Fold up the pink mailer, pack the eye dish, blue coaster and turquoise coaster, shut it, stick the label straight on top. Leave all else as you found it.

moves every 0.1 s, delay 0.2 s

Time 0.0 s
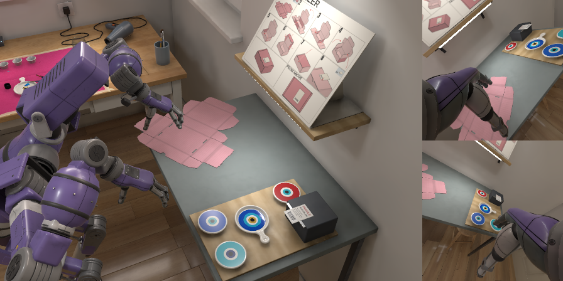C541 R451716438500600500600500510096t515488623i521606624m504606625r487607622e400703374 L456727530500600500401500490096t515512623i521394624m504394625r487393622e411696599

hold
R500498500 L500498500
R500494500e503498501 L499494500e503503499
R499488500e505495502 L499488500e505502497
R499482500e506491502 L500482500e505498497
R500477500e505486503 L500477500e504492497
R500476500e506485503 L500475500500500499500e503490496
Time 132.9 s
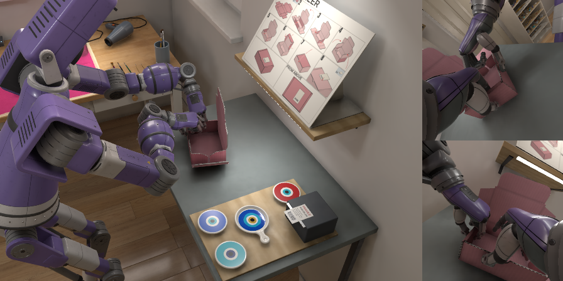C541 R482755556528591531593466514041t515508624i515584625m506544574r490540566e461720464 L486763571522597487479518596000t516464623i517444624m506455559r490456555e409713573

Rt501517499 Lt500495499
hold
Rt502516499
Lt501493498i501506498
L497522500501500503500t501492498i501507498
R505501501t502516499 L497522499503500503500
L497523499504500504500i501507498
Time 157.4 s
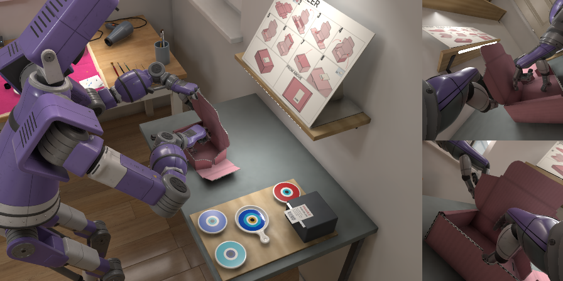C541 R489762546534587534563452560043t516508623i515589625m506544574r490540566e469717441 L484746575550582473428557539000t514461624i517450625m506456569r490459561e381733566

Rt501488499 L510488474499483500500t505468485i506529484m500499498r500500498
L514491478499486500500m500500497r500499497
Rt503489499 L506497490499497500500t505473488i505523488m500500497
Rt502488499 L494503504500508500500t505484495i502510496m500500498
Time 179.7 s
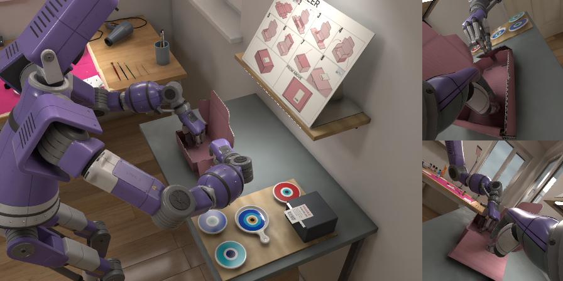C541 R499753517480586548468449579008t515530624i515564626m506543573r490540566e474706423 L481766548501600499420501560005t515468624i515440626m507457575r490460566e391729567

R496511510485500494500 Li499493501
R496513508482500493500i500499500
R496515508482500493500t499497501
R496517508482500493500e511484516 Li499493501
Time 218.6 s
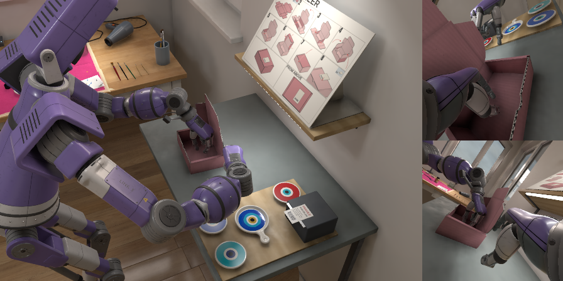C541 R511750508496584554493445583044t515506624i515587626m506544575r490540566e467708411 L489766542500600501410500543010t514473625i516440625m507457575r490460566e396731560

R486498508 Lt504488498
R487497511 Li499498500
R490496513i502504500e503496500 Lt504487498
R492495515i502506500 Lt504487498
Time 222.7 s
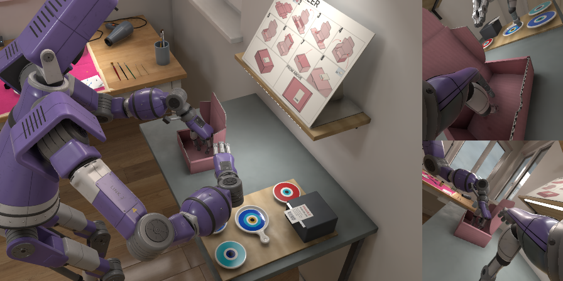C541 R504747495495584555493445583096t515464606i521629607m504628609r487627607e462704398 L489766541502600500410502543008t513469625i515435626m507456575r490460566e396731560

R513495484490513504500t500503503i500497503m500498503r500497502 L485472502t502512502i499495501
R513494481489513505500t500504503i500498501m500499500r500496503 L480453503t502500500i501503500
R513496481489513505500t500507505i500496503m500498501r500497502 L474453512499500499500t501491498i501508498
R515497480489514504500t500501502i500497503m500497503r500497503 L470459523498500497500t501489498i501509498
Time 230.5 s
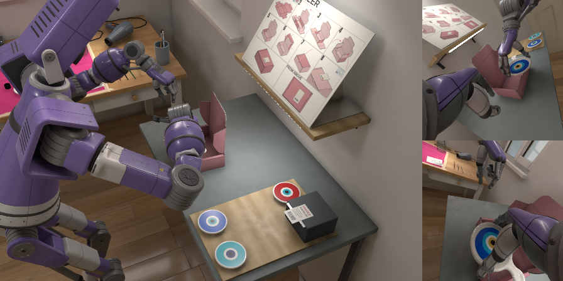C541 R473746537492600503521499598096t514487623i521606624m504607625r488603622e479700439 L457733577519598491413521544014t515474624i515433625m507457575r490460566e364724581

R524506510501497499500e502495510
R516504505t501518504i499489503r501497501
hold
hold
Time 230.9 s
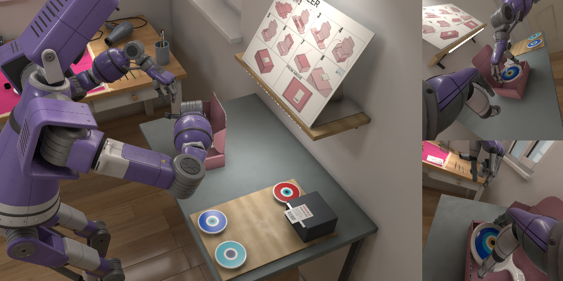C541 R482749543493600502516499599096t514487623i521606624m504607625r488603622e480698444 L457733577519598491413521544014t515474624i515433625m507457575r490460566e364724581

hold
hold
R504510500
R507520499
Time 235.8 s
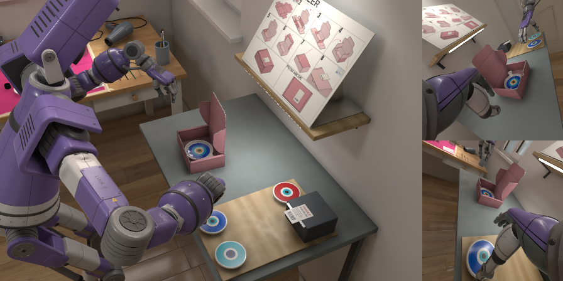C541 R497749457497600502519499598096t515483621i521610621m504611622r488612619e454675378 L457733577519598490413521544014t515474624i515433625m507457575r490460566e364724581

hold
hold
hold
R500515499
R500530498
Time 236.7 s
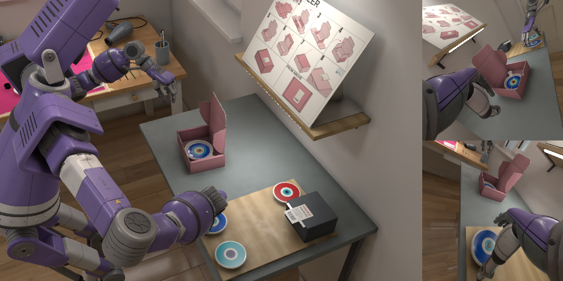C541 R497761456496600502519499598096t515483621i521610621m504611622r488612619e456679380 L457733577519598490413521544014t515474624i515433625m507457575r490460566e364724581

R501506500
hold
hold
hold
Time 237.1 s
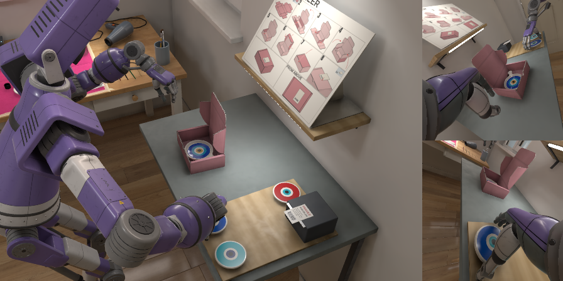C541 R497765456497600502519499598096t515483621i521610621m504611622r488612619e457681381 L457733577519598490413521544014t515474624i515433625m507457575r490460566e364724581

Rt500507503i500496503m500495503r500495503
Rt500512504i500491504m500490503r500490503
Rt500512503i500488503m500489502r500488502
Rt500509502i500487502m500489501r500489500
Rt500498499i500490499m500495500r500490500
Rt500491497i500503500m500499500r500495500
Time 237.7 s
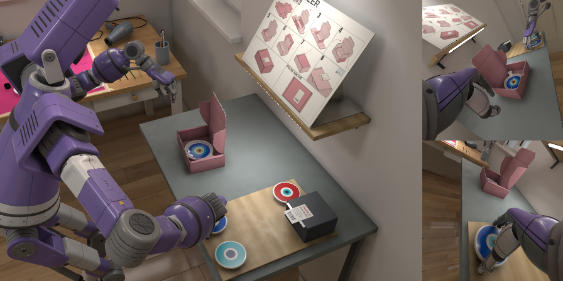C541 R497764456497600501519499598092t515494624i521599626m504601625r488600622e457681381 L457733577519598490413521544014t515474624i515433625m507457575r490460566e364724581

Rt500498499i499500501m499500500
Rt500507502i499495501m500497500r500499500
Rt500514504i499489501m500495500
Rt500496499i500503499m500498500
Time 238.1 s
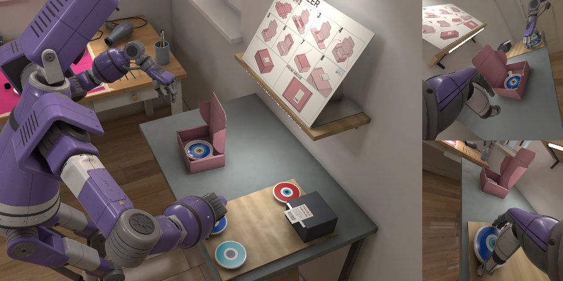C541 R497764456497600502519499598094t515489622i521598626m504598625r488594621e457681381 L457733577519598490413521544014t515474624i515433625m507457575r490460566e364724581

Rt500508502i500502500r500499500
Rt500515502i500498500m500498500
Rt500521503i500493501m500497500
Ri500493501m500495500r500497500
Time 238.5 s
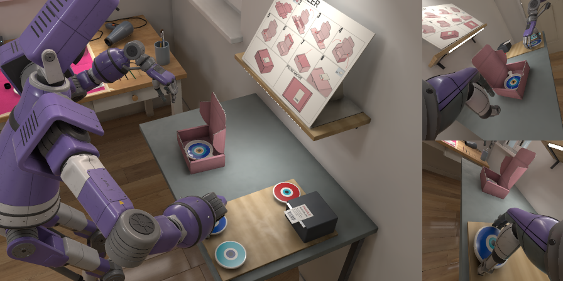C541 R497764456497600501519499598089t516492624i521597626m504597625r488593621e457681381 L457733577519598490413521544014t515474624i515433625m507457575r490460566e364724581

Rm500494500r500496501
Rt499516502
R500499500
R500495500i500493501
R500489500
R500482500
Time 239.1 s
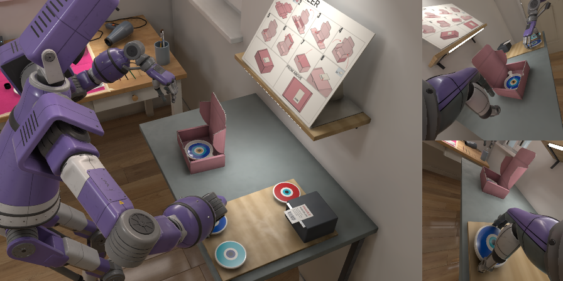C541 R497764456497600501519499598088t516494624i521596626m504597625r487593622e457680381 L457733577519598490413521544014t515474624i515433625m507457575r490460566e364724581

R500483500
R500490500
hold
hold
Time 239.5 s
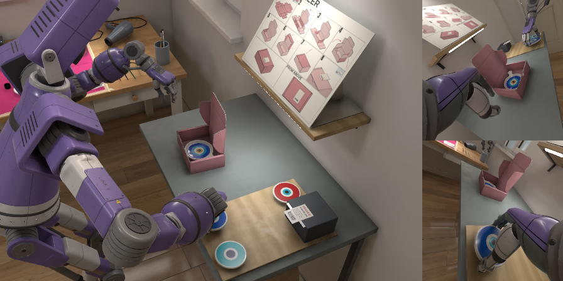C541 R497758456497600501519499598088t516494624i521596626m504597625r487593622e456678380 L457733577519598490413521544014t515474624i515433625m507457575r490460566e364724581

hold
R497485508
R494472518
R492469530
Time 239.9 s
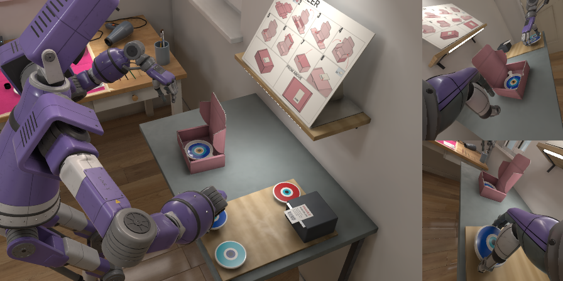C541 R497756457496600502519499598088t516494624i521596626m504597625r487593622e456678380 L457733577519598490413521544014t515474624i515433625m507457575r490460566e364724581

R488478537e513502511
R486487544t498516501r501497500
R485493548
R484497551500499501500
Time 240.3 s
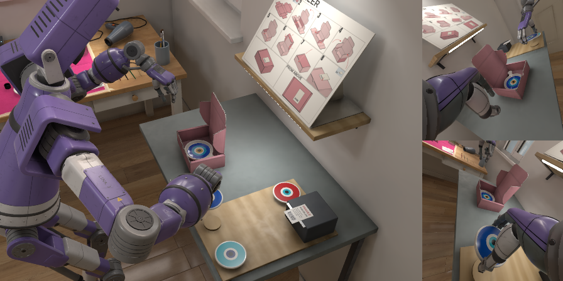C541 R493747471497600501519499598088t515494624i521596626m504597625r487593622e460678383 L457733577519598491413521544014t515474624i515433625m507457575r490460566e364724581

R485497550
R484498551501499500500
R484499551
R485500550
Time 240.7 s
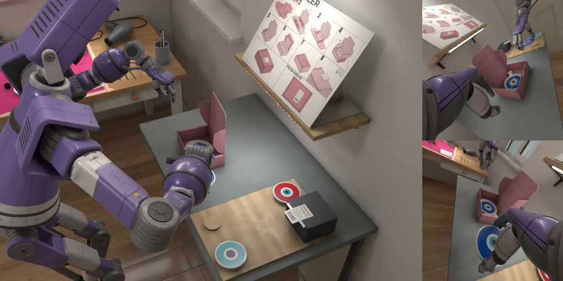C541 R486746492496600501518500598088t515494624i521596626m504597625r488594622e469686396 L457733577519598491413521544014t515474624i515433625m507457575r490460566e364724581

R486500550500499500500e518515544
R486500551e516513547
R486500551e514513548
R488502548500499499500e509513546
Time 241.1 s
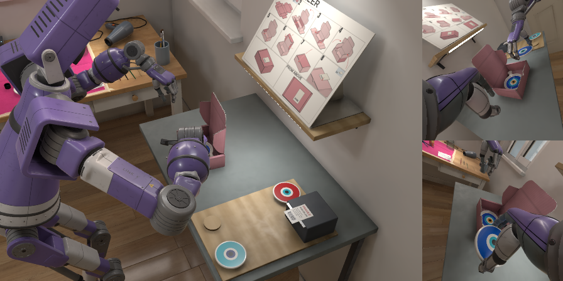C541 R481746513496600501517499599088t515494624i521596626m504597625r488594622e477693414 L457732577519598491413521544014t515474624i515433625m507457575r490460566e364723581

R492502547e507511546
R501503541501498500500t500516502i499493501e504506540
R509507535
R517507529501498500500
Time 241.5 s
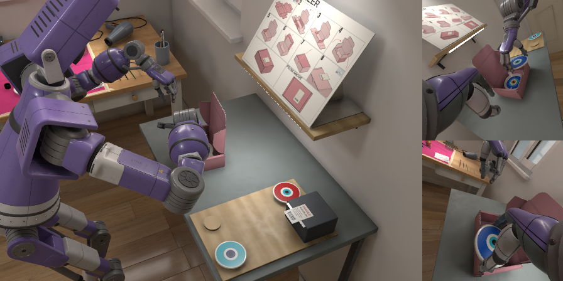C541 R477747532496600501515500599088t515494624i521596626m504597625r488594622e480697433 L457733577518598491413521544014t515474624i515433625m507457575r490460566e364724581

R518507525501498499500
R512505515500498499500
R505501506
hold
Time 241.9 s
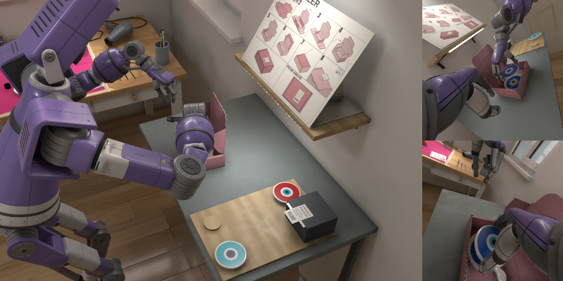C541 R484750542496600501513499599088t515494624i521596626m504597625r488594622e480698443 L457733577519598491413521544014t515474624i515433625m507457575r490460566e364724581

hold
R500500500
hold
R501506501
R503515503
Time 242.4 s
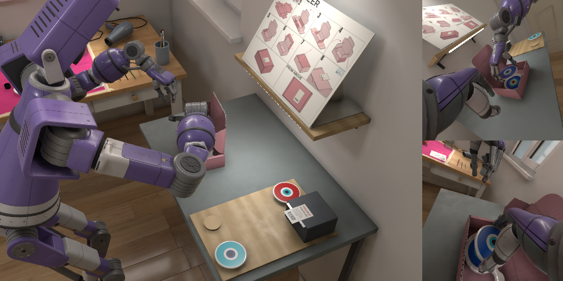C541 R484750542496600501512499599088t515494624i521596626m504597625r488594622e480698443 L457733577519598490413521544014t515474624i515433625m507457575r490460566e364724581

R503524503
R501526502
R500523501
R500516500
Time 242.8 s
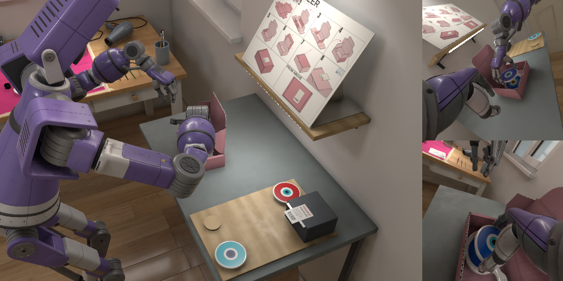C541 R485757543496600501513499599088t515494624i521596626m504597625r488594622e478702445 L457733577519598490413521544014t515474624i515433625m507457575r490460566e364724581

R500509500
R500504500t501516502r500497500
hold
hold
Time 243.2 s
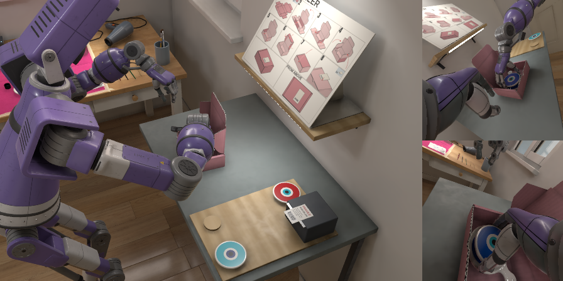C541 R485763543496600501512499599088t515494624i521596626m504597625r488594622e477704445 L457733577519598490413521544014t515474624i515433625m507457575r490460566e364724581

hold
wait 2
R500498500
Rt499515502i499492501
hold
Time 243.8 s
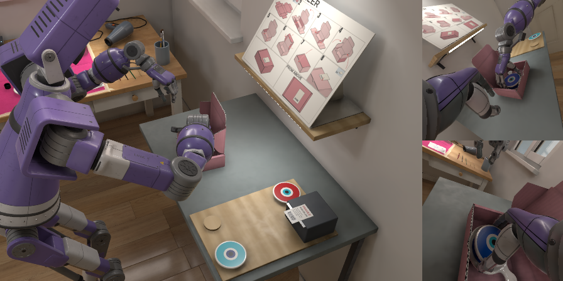C541 R485763543496600501512499599088t516494624i521596626m504597625r487593622e477704445 L457733577519598490413521544014t515474624i515433625m507457575r490460566e364724581

hold
R500501500
R500503500t499512502i500495501m501496501
Rt500504501i500498500m500499500r500499500
Rt500499500i500501500m500501500r500501500
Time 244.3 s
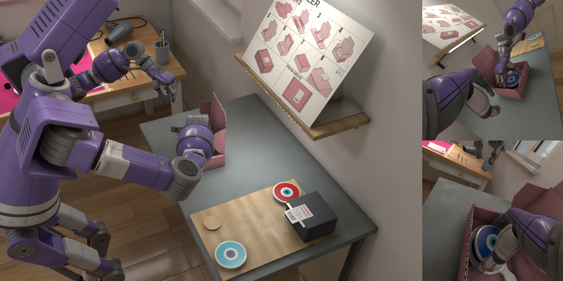C541 R485763543496600501513499599088t516493624i520596626m504597625r487593622e477704445 L457733577519598490413521544014t515474624i515433625m507457575r490460566e364724581

Rt500499500i500501500m500501500r500502500
Rt500499500i500502500m500502500r500503500
Rt500498500i500503500m500503500r500503500
Rt500495499i500506499m500507500r500509500
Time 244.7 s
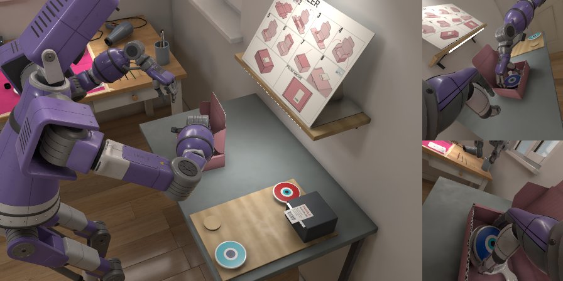C541 R485763543496600501513499599091t516492624i520598626m504598625r487595622e477704445 L457733577519598490413521544014t515474624i515433625m507457575r490460566e364724581

Rt500497500r500509500
hold
Ri500502500
Rt499501501
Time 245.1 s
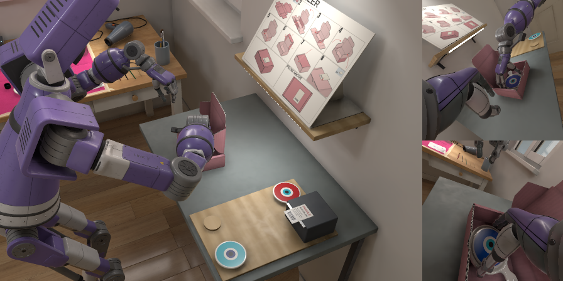C541 R485763543496600501513499599096t516488623i520603625m504605625r487605622e477704445 L457733577519598490413521544014t515474624i515433625m507457575r490460566e364724581

hold
R500498500
R500490500
R500479499e506488497
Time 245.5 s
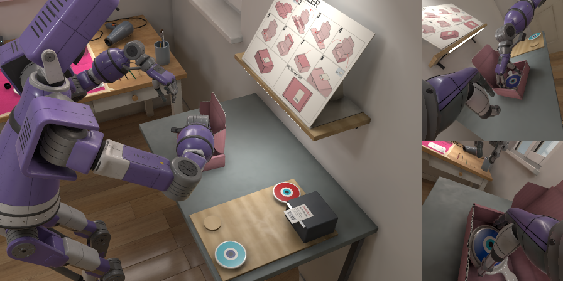C541 R485763543496600501512499599096t515489623i521605625m504605625r487605622e477704445 L457733577519598490413521544014t515474624i515433625m507457575r490460566e364724581

R500467499e509483496
R496461496500501500500e509482493
R482465487500503500500
R470475475500504500500
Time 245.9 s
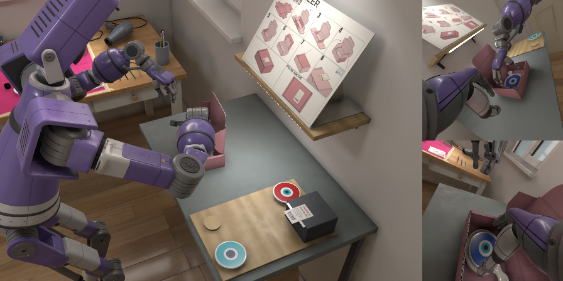C541 R484751542496600501513499599096t515489623i521605625m504605625r487605622e480698443 L457733577519598490413521544014t515474624i515433625m507457575r490460566e364724581

R475487461500504501500
R491493451500503501500i501501500m500501500r500501500
R506498446t500498499i501502499m500503499r500503499
R513500444499501500500i500502499e491485445
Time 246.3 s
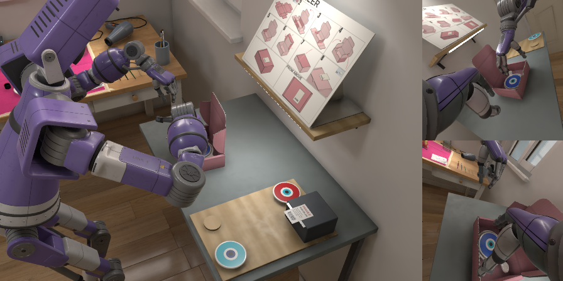C541 R476744529497600502518498598096t515489623i521605624m504605625r487605622e480697429 L456733577519598490413521544014t515474624i515433625m507457575r490460566e364724581

R516500445499501500500e488482447
R516500446t500497499i500507497m500503499r500503499e485481450
R517501445500501501500t500497499e481481451
R517501446500502501500e478480454
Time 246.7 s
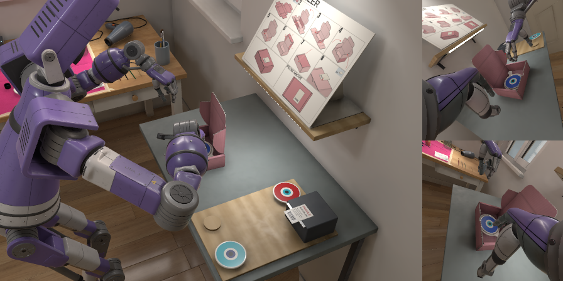C541 R482744506497600502520499598096t515487622i521604625m504608624r487609621e475690407 L457733577519598490413521544014t515474624i515433625m507457575r490460566e364724581

R518501447
R519503446499502500500
R520504447
R521504447500502500500
